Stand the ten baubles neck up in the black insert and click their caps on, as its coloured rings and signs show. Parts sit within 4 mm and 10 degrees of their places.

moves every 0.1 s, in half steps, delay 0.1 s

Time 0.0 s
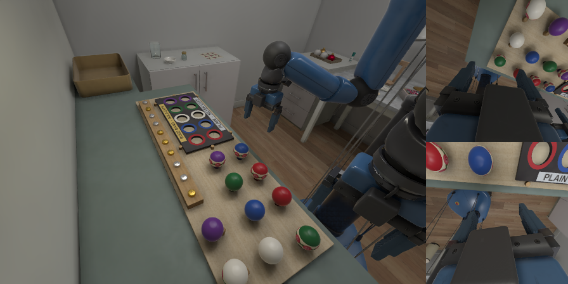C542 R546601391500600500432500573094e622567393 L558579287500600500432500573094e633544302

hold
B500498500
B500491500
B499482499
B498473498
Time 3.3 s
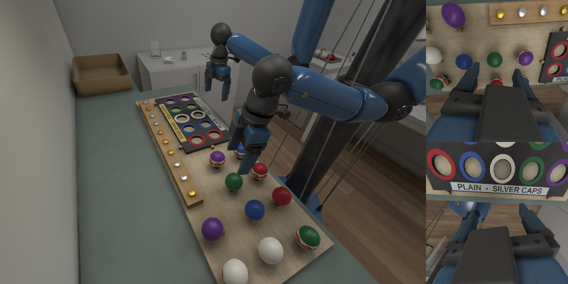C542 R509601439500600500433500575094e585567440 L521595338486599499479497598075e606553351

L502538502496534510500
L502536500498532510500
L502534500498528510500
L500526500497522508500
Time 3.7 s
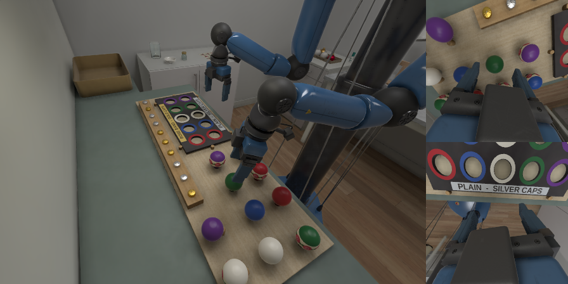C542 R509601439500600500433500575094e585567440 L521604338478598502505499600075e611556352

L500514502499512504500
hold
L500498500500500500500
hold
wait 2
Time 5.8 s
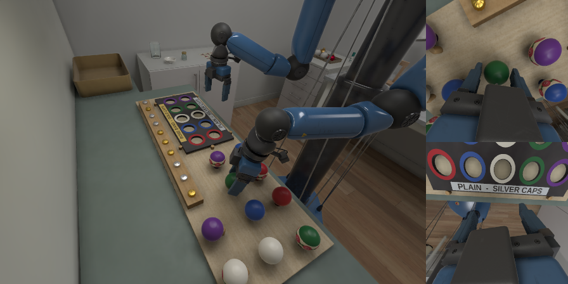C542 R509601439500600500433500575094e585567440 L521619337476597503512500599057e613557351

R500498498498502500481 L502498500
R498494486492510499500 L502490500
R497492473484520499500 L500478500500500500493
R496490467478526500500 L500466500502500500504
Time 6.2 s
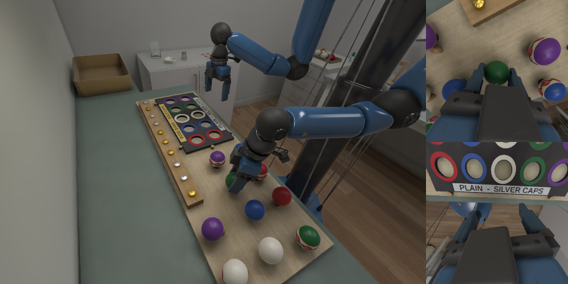C542 R509601438500600497436502577094e585567440 L521618337476597503512500599053e614557351

R496488465476528500500 L500458500504502503500
R496486463474528498500 L500458502513502508500
R494486462472526497500 L500464502522502514500
R495486461472524497500 L500468502526502517500
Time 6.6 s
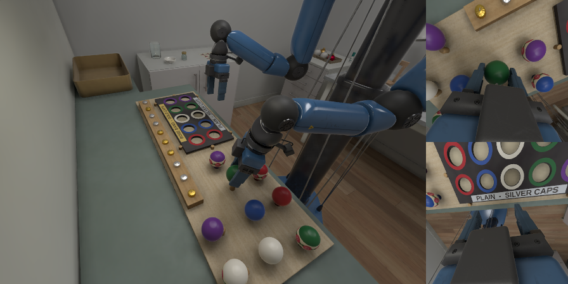C542 R508598430499598480454518587075e584567440 L521609337473596508513496599053e615558351

R495486459472524497500 L497466504526502517500
R495486459470524497500 L497466504526504517500
R495486459470522497500 L499468506526504517500
R495486459468518497500 L499468508528502517500
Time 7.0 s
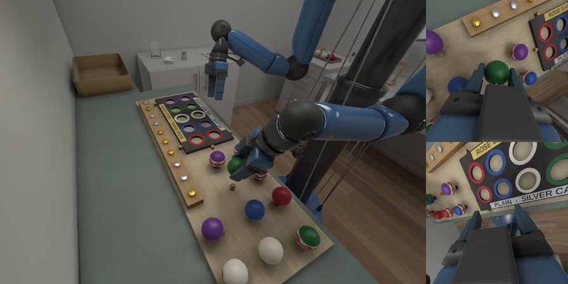C542 R506595421495591459471538588075e585567440 L521602338462588527517479596053e618559348

R495484457466516494500 L498466510528502517500
R494482452467516490500 L500466512526502517500
R494482450468514488500 L500468514526504517500
R494482450468510488500 L499472516526504517500
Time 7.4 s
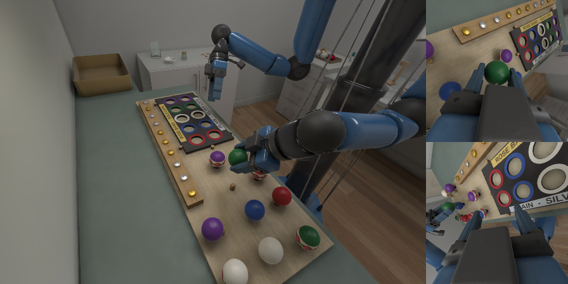C542 R505592411493579439485560579075e586567439 L520594340452576544523462590053e622560346

R494482450468506484500 L499474518526502517500
R494482450469504480500 L498476522526502517500
R494482450469502478500 L497478528526504517500
R499484449472498475500 L497482532528502517500
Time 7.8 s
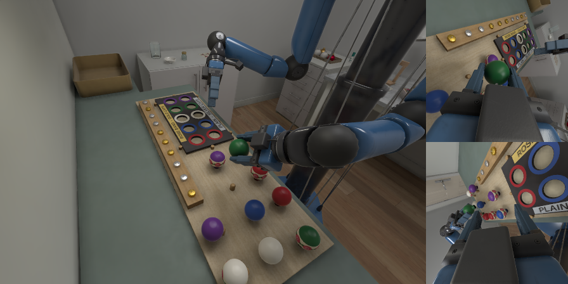C542 R504588399497563422498578563075e584567440 L520589344444559559530449580053e624561345

R502486452474496473500 L497486532528502517500
R508488455479496470500 L497490530526504517500
R510488455481494468500 L497490530526504517500
R514492456481494468500 L495490532526502517500
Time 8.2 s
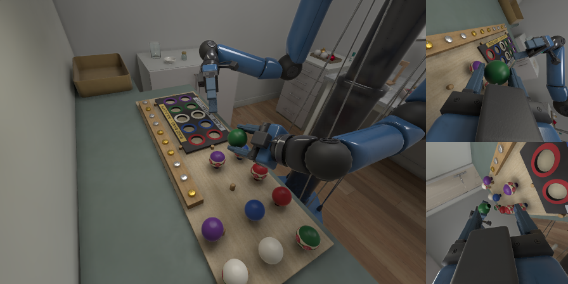C542 R504585388510545411515587546075e578567440 L519585351440538570540438568053e626562346

R515494458483494469500 L493492531526502517500
R519496463487494467500 L491492531526502517500
R518496465488492465500 L491492531526504517500
R518496465490492464500 L491494531526504517500
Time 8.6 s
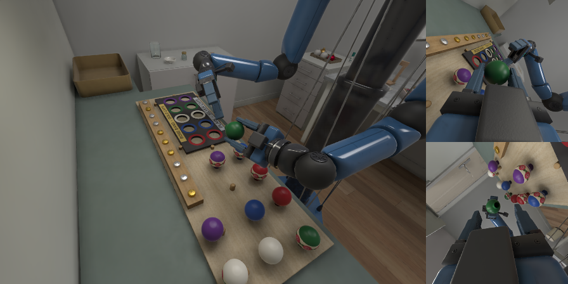C542 R508583379524530408535586537075e573566439 L518584358437515576549432554053e626562347

R520498465492494464500 L489494531526502517500
R520498467492496464500 L487496530526502517500
R518498467494496466500 L487496528524502514500
R517498471497498479500 L490498523515502509500
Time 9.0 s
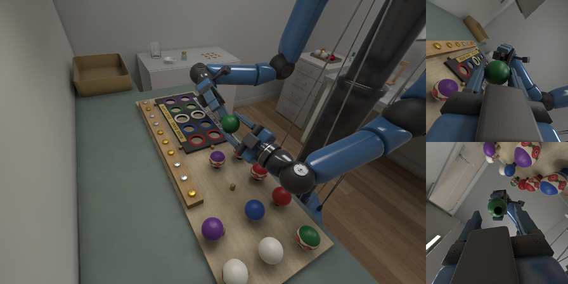C542 R512583371535514407556576533075e570566438 L515582365439492579559429539053e621560347

R514500476499500494500 L491500517506500503500
R508500487 L496500511502500500500
hold
hold
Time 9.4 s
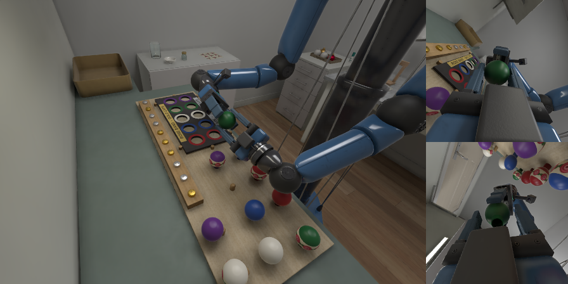C542 R515583366537510408563571533075e570566437 L513582369440483578562429533053e617558347

hold
R500500500500500500472
hold
hold
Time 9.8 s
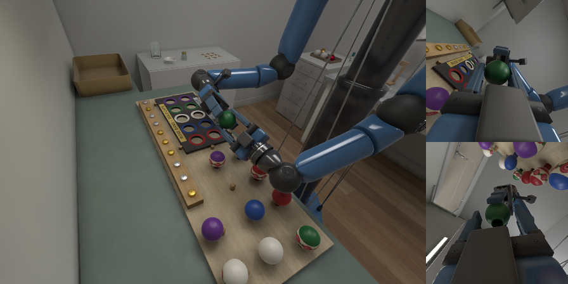C542 R515583366537510408563571533075e570566437 L513582369440483578562429533053e617558347

hold
L500498500
hold
L500500500500500500522
R500498500500500500493
R500498500500500500504
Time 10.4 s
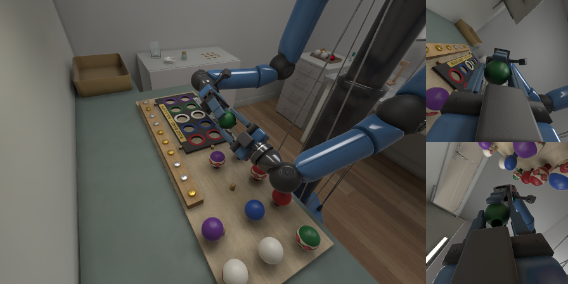C542 R515583366537510408563571533053e570566437 L513582369440483578562429533053e617558347

hold
hold
hold
R500500502 L502498498
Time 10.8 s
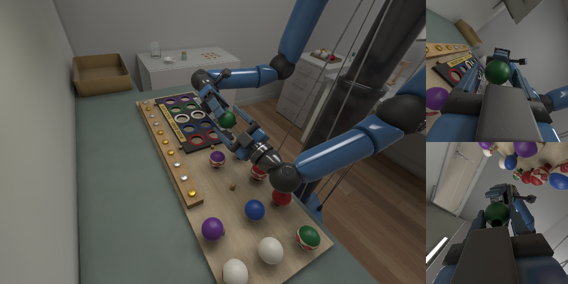C542 R515583366537510408563571533053e570566437 L513582369440483578562429533075e617558347

R494500511 L508500491
R488500524502500502500 L513502486496500497500
R481502539510504512500 L515504486487500492500
R475502550517510521500 L518508491478498486500
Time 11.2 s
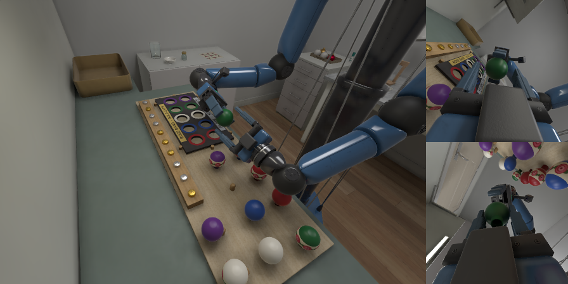C542 R513583370537512408562571533053e569566438 L515583367439486578561429535075e618559347

R474502558520514526500 L519508497472496483500
R473504560522514526500 L520510501472496483500
R473506562522514524500 L520510503472498483500
R473508562525514523500 L517512505472498483500
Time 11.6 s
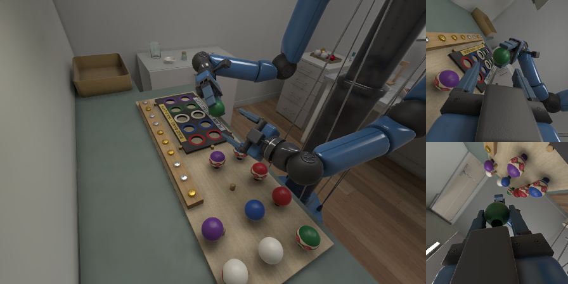C542 R507584383523532408551576539053e573566439 L519585366437510577551430551075e628562349

R471508564525514523500 L515512507474498483500
R473508564527514521500 L517512507474498483500
R474510567527514519500 L517514509472498483500
R474510569529514517500 L517512509472496483500
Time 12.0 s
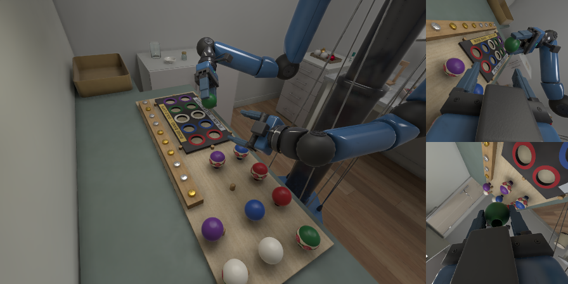C542 R500586397506552415543575549053e576567440 L523588368439534571541437565075e633564352

R474510571532512514500 L517514509472496483500
R473510573532510512500 L515514509472498483500
R471510572532510512500 L513516508475498481500
R471510572535508510500 L511518506475498481500
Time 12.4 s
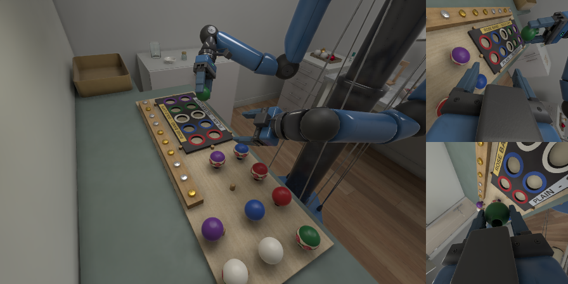C542 R494588413492571430541567562053e575567441 L526591370443556560531447579075e636565355

R473510573535504506500 L511520506472498483500
R474510571536502504500 L509518506472498483500
R474514569536500502500 L510520504472498483500
R476518567536500502500 L508520501472498483500
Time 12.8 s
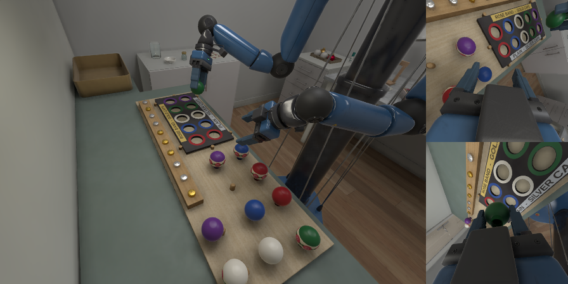C542 R488590429486586451540550577053e571566442 L528595371451574546524461589075e635565356

R479526563536498502500 L506520501475496481500
R478532557536494502500 L506520501475496481500
R481542550536492500500 L506522501472498483500
R487550542536492500500 L506522501472498483500
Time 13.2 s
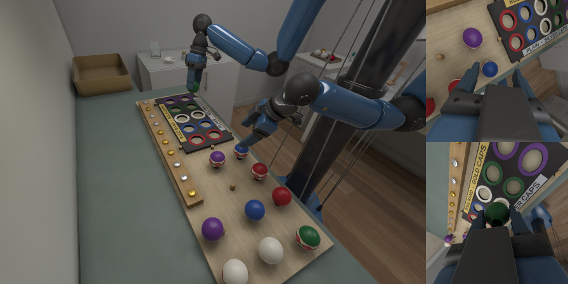C542 R483597443486596476537527589053e566565443 L530600371461588528517477596075e631564358

R491554529534492502500 L504520501472498483500
R495554517530492501500 L504520501474498483500
R498542510522494500500 L502518498478498486500
R500528502514496500500 L502518498484498489500
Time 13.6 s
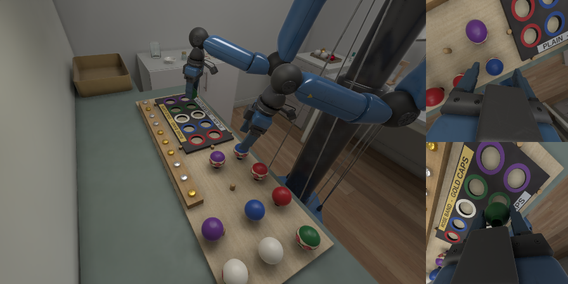C542 R481609449487599500531504595053e567566441 L531605371473596509513495599075e626563361

R500514500
R502504500502498500500
hold
L500500500500500500500
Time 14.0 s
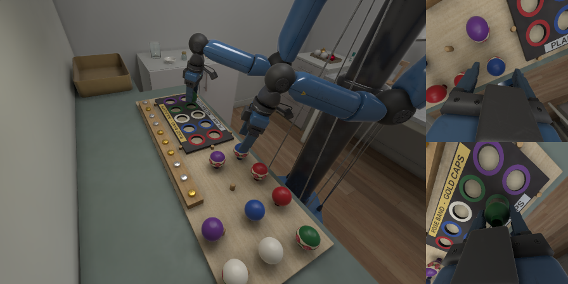C542 R481612449487599504529500596053e568566441 L531607371476597503513500599075e623562362

L500500500
R500500500 L500500500
R498510500 L500508500
R498520500500502500500 L500518500
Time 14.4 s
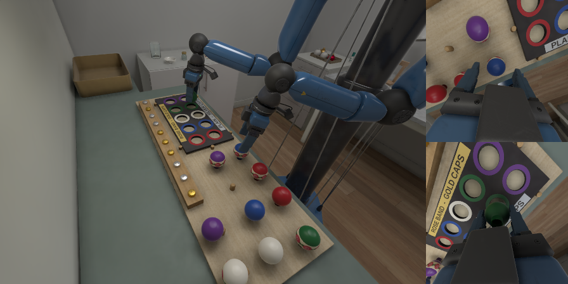C542 R481612449487599504529500596053e568566441 L531607371476597503513500599075e623562362

R498528502 L502528500
R498532502 L500534500
R500526500 L500536500
R500518500 L500532500
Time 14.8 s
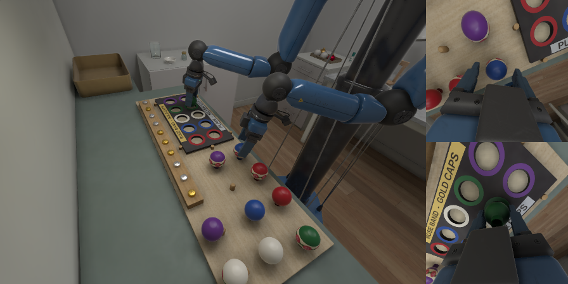C542 R481618449487599504530500595053e568566441 L530614371476597503513500599075e624562362

R500512500 L502524500
R500506500 L502516500
L500508500
hold
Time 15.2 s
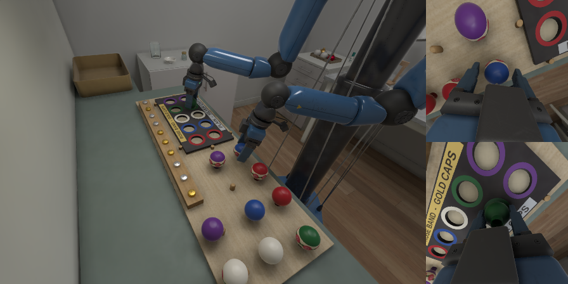C542 R481620449487599504530500595053e568566441 L531618371476597503513500599075e624562362

hold
R500504500500500500522 L498500500500500500472
L500500500
hold
hold
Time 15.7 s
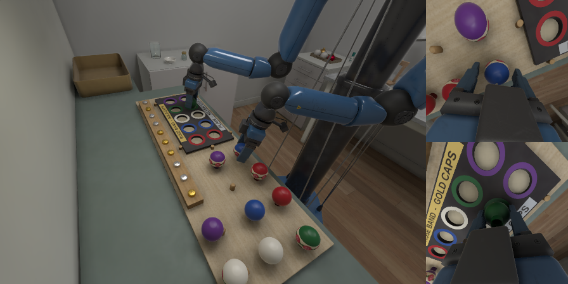C542 R481620449486599504530500595053e568566441 L531619371476597503513500599074e624562362

hold
hold
R500498500 L500498500
R502486500 L500486500500500500494
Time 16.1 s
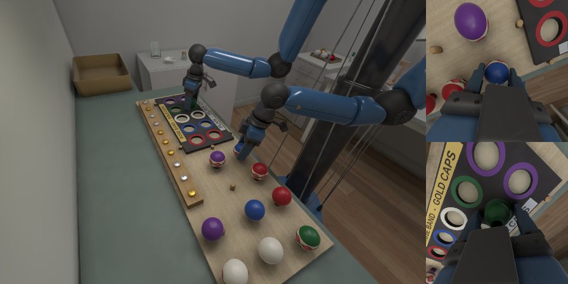C542 R481621449487599504530500595075e568566441 L531619371476597503513500599053e624562362

R502470500498500500500 L500474500
R500452498492502499500 L500462502504500503500
R501438496484504497500 L500456502509500506500
R504432487474504496500 L500462500518502511500
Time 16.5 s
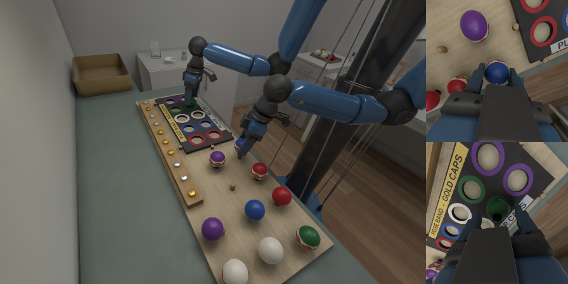C542 R481613449487599500531504595075e568566441 L531612371475597505513498599053e625562362

R511436473468506495500 L500468502528504517500
R516442456465506494500 L498470502529504519500
R520450445463506494500 L498470502529502519500
R523462437463504494500 L498472500531502520500
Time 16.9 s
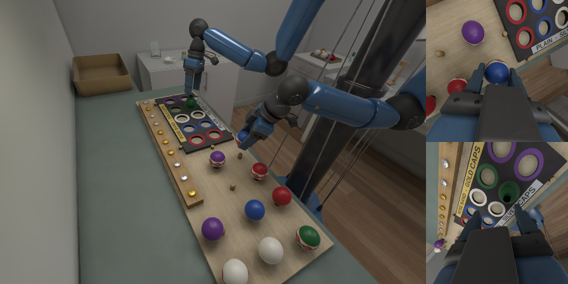C542 R483599442490597476535526590075e565565443 L530605371463590524516481597053e630564359

R526472431463502494500 L496472499531504520500
R527478427463502492500 L496470501529504519500
R527482427463500492500 L494470501529502519500
R529484426463498492500 L494472499529502519500
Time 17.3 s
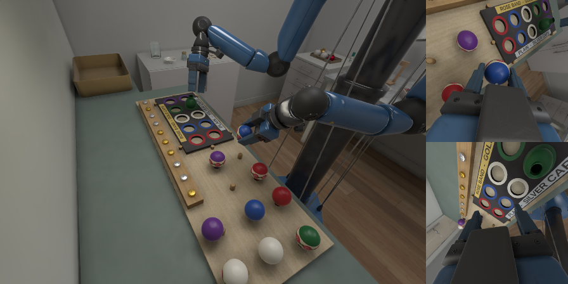C542 R489593426495587450539548579075e567566442 L529598371452575545523462589053e636565357

R529484424465496490500 L492472497529504519500
R529484424466494488500 L490472496529504519500
R529486426466494486500 L489472496529502519500
R527486426466492484500 L487474494529502519500
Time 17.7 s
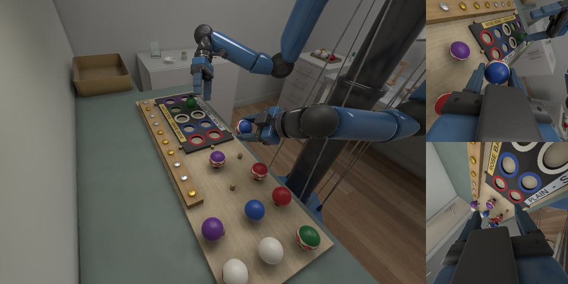C542 R496589409504570429541564565075e570566441 L527592371443555561532446578053e638565356

R529484426466490484500 L485476493529504519500
R529484428469490482500 L481478491529504519500
R528486430469490480500 L480482488529502517500
R528486430471490481500 L479486490531502518500
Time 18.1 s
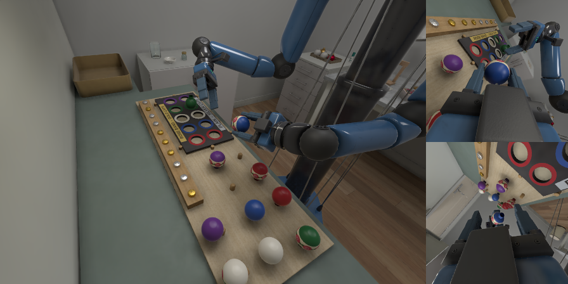C542 R502586393517550415546572551075e571566440 L524587369439531572542436564053e636565353

R528486430471490479500 L477486490531502520500
R530488432472490477500 L475488492529504519500
R532492434474490477500 L475488494529504519500
R531494438475492477500 L474488498529502519500
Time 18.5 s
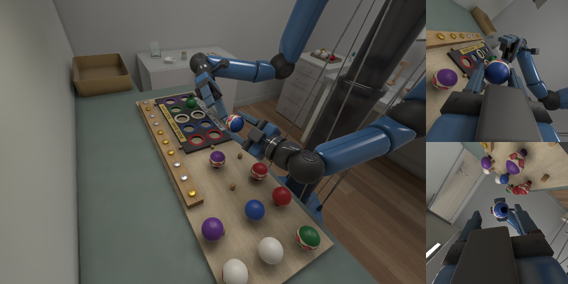C542 R509583377531526408555573539075e570566439 L518584367438504578554430547053e629563350

R528496444479492480500 L477490504528502517500
R521498459488494488500 L480492511518502511500
R515498472 L485494516509500506500
R510500488 L492498511
